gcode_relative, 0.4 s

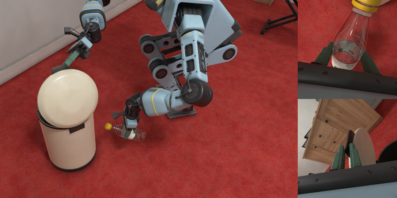R 656 305 594, 59 79 -18, 49 -53 -70, 13. L 421 365 201, 19 -4 -98, -5 -100 3, 62. Camera 615 1215 1246, -24 -69 -68, -96 25 9

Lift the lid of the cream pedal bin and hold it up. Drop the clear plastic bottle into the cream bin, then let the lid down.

T1 G91 G1 X0.0 Y0.0 Z0.0 A0.0 B0.0 C0.0 S10.4
T2 G91 G1 X15.0 Y-32.1 Z59.3 A-5.1 B-14.2 C5.8 S60.4
